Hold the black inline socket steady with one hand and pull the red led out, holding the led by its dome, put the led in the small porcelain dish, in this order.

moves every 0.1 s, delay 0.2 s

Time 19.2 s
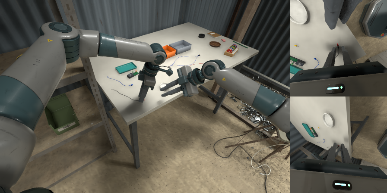C545 R524632385436572527518548414020e617590298 L497644386474597498505499400026e438552357

hold
L500499499500500500474
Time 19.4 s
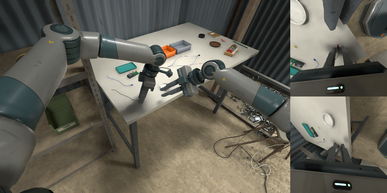C545 R524632385436572527518548414020e617590298 L497646386474597498505499400026e439553357

hold
hold
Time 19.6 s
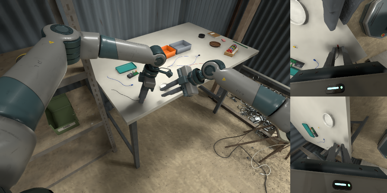C545 R524632385436572527518548414020e617590298 L497646386474597498505499400026e439553357

hold
R498500499 L500498499
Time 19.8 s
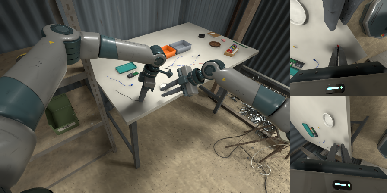C545 R524632385436572527518548414020e617590298 L497646386474597498505499400005e439553357

R491502500 L500493499501500498500
R481506501500501500500 L500487499501500494500
R472509502 L499484499501500490500
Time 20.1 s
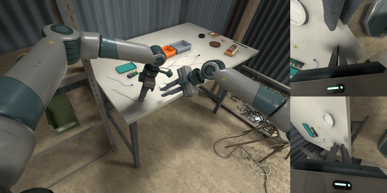C545 R524632385436572527518548414020e617590298 L497646386474597498505499400005e439553357

R465511503 L499484499501500486500
R465511503 L499487499501500485500
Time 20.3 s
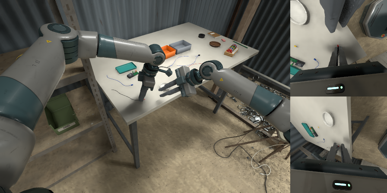C545 R521633386436572527518548414020e616590299 L497644386477597499504500400005e437553357

R467510503 L500489499500500485500
R474509502 L501491499500500487500
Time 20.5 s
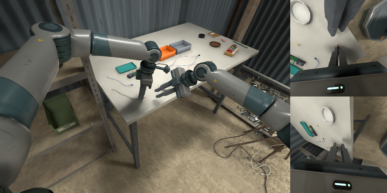C545 R516635386436572527518548414020e613591301 L497642386484599499504500400005e432552357

R479507501 L501493499500500489500
R487504500
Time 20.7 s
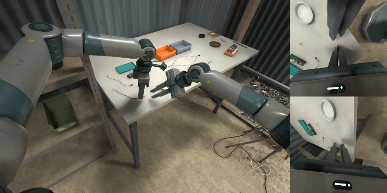C545 R511637387436572527518548414020e609592302 L497640386492600500504500400005e427551356

R493501500
hold
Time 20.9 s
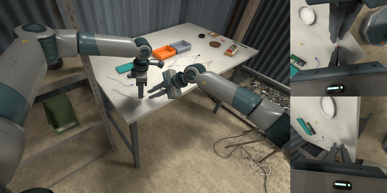C545 R508638387436572527518548414020e606593304 L497639386498600499504500400005e422552355

L501498498
R500499499
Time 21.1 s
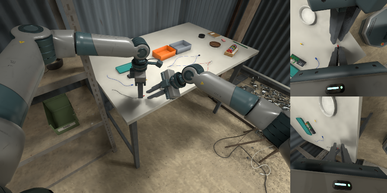C545 R507638388436572527518548414020e605593304 L497639386500600500504500400005e421552354

hold
hold
hold
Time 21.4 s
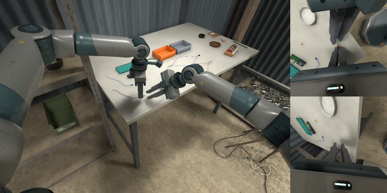C545 R507638388436572527518548414020e605593304 L497639386500600500504500400005e420552354

R498499498500501499500
R496500498500501497500
R493500498501501496500
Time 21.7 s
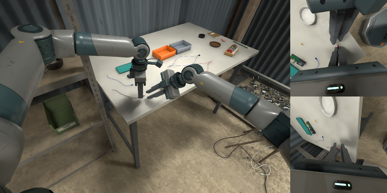C545 R507638388436572527518548414020e605593304 L497639386500600500504500400005e420552354

R492501498501501496500
R492501498501501497500 L500499499
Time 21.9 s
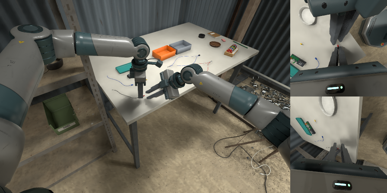C545 R506639387438573528518548414020e604593304 L497639386500600500504500400005e420552354

R493501498
hold
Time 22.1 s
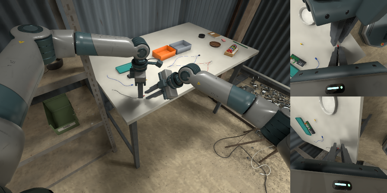C545 R505639387439574528518548414020e603592305 L497639386500600500504500400005e420552354

hold
hold
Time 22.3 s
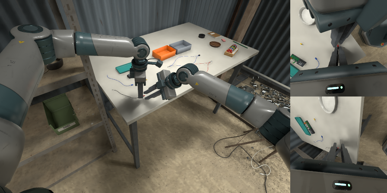C545 R503639387440575529519548414020e602592306 L497639386500600500504500400005e420552354

R500499499500500500480
hold
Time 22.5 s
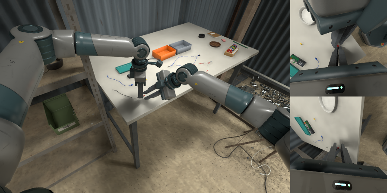C545 R503639387440575529518548414020e602592306 L497639386500600500504500400005e420552354

hold
hold
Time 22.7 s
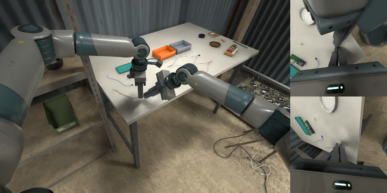C545 R503639387440575529518548414004e602592306 L497639386500600499504499400005e420552354

R501498499
R503498499
R505497499
R508496499
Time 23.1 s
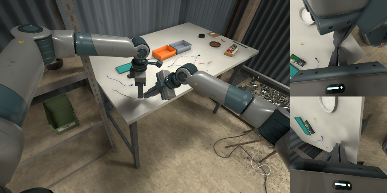C545 R503639387440575529519548414004e602592306 L497639386500600500504500400005e420552354

R511496499
R513495499
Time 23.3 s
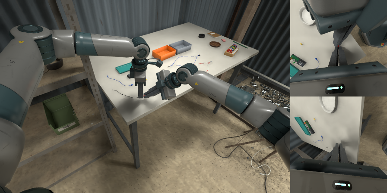C545 R503639387440575529519548414004e602592306 L497639386500600500504500400005e420552354

R514495500
R510496499
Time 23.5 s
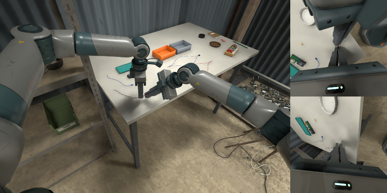C545 R505639387440575529519548414004e603591306 L497639386500600500504500400005e420552354

hold
hold
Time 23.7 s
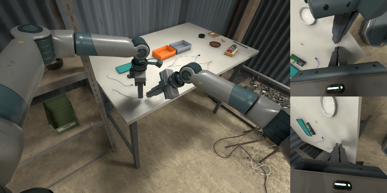C545 R507638388440575529518548414004e604591305 L497639386500600500504500400005e420552354

hold
hold
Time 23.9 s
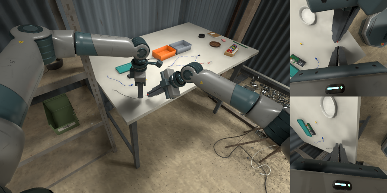C545 R508638387440575529518548414004e605591305 L497639386500600500504500400005e420552354

R505495504502497497500
R511491511504494494500
R517486518507489491500
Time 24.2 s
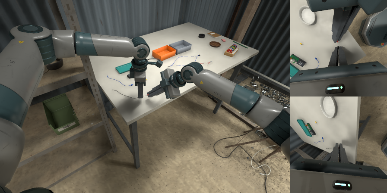C545 R508638387440575529519548414004e605591305 L497639386500600500504500400005e420552354

R522483523509486488500
R525484527511484487500 L500501499500500503500
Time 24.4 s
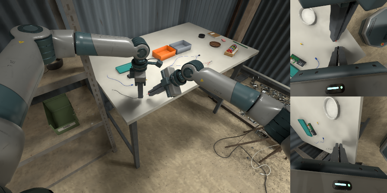C545 R510637389442576528523549416004e605589306 L497639386500600500504500400005e420552354

R527486529511484486500 L500503499500499507500
R529493530512483485500 L501505499500499511500e529498506
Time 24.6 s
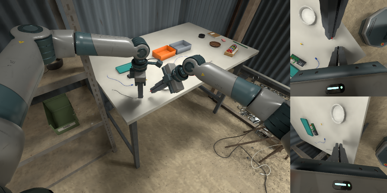C545 R513634393444578528532551420004e604586307 L497639386500600500504500400005e420552354

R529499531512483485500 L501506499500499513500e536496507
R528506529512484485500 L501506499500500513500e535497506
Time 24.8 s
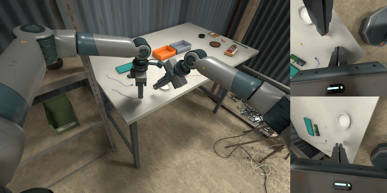C545 R517632398448581528543553427004e603582309 L497640386496600499505500400005e422552355

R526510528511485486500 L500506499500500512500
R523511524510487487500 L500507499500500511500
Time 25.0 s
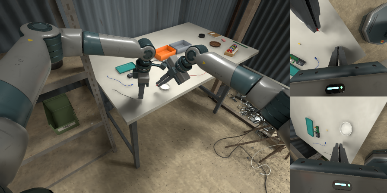C545 R521632403451583528554553435004e600579311 L497641386490599499505500400005e426551356

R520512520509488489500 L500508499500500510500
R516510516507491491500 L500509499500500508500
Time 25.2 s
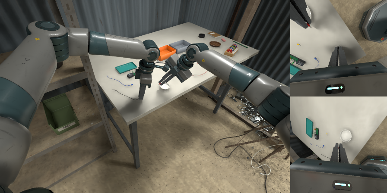C545 R525634407455585529563553443004e598577313 L497642386483599499505500400005e431551356

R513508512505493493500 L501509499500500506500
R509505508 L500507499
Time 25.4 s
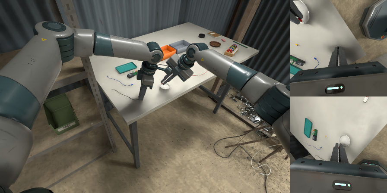C545 R528636410458586530569551449004e596577314 L497643386478598499505500400005e435551357

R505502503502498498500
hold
